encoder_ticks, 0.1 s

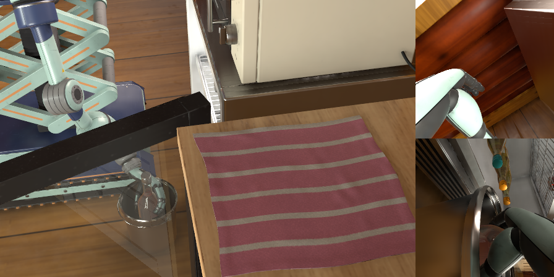R joints 7 32 -66 53 -30 -66 95, 291 -472 156, -18 -63 -75, 92 -39 11, 63, tips 17 5 126, 22 85 125, 4 81 126, -13 78 121. L joints 93 8 -66 81 53 -99 62, 614 -34 844, 0 0 -100, -100 0 0, 96, tips 15 12 123, 21 -106 124, 4 -106 125, -13 -107 122. Torso joints 99. Camera 313 -1739 1606, 10 73 -68, 99 -16 -3
2126,2410,1302,2652,1707,1297,3134,63,17,5,126,22,85,125,4,81,126,-13,78,121,3105,2138,1292,2968,2646,916,2759,96,15,12,123,21,-106,124,4,-106,125,-13,-107,122,99

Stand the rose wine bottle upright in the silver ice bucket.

2129,2398,1302,2628,1703,1313,3143,48,15,44,123,21,58,121,4,65,122,-13,72,120,3105,2136,1292,2966,2645,917,2758,96,15,12,123,21,-106,124,4,-106,125,-13,-107,122,99
